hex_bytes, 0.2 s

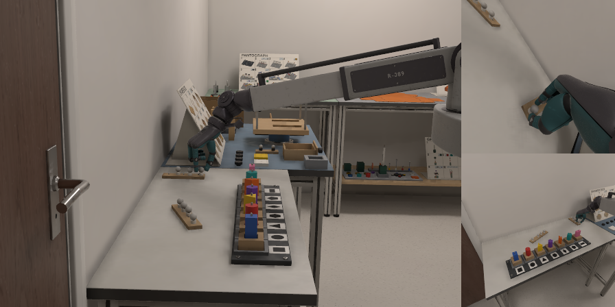R -87 470 1900, 0 100 1, -88 0 -47, 6, tips 15 30 122, 15 67 123, 6 36 87, -9 31 79, -19 32 71. Base. Camera 504, 0 22 98, 100 -2 0

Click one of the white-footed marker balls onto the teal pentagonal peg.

8047FF818800800800FFF80283480080D7CD7F9800800800800800800800800800800800800
